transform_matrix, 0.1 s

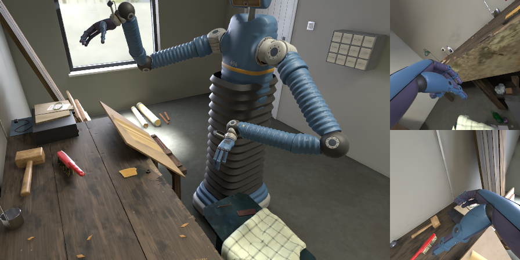R 793 -296 1342, 65 41 -64, 47 -88 -8, 116, tips 15 -27 139, 23 111 142, 6 111 142, -11 112 137. L 441 295 787, 44 20 -88, -73 -48 -48, 24, tips 15 -22 145, 24 -61 142, 6 -61 142, -9 -31 70. Camera 1142 1066 1569, -51 -71 -48, -81 58 1
right matrix: 0.593 0.469 0.654 0.793 0.247 -0.880 0.407 -0.296 0.766 -0.080 -0.638 1.342; gripper: 0.116; thumb: 0.015 -0.027 0.139; index: 0.023 0.111 0.142; middle: 0.006 0.111 0.142; ring: -0.011 0.112 0.137
left matrix: 0.518 -0.734 0.438 0.441 -0.853 -0.484 0.198 0.295 0.067 -0.476 -0.877 0.787; gripper: 0.024; thumb: 0.015 -0.022 0.145; index: 0.024 -0.061 0.142; middle: 0.006 -0.061 0.142; ring: -0.009 -0.031 0.070

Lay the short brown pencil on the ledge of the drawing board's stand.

right matrix: 0.593 0.469 0.654 0.793 0.247 -0.880 0.406 -0.296 0.766 -0.080 -0.638 1.342
left matrix: 0.588 -0.727 0.354 0.415 -0.808 -0.552 0.207 0.282 0.045 -0.408 -0.912 0.740; gripper: 0.026; thumb: 0.015 -0.021 0.144; index: 0.024 -0.062 0.142; middle: 0.006 -0.062 0.142; ring: -0.009 -0.031 0.071
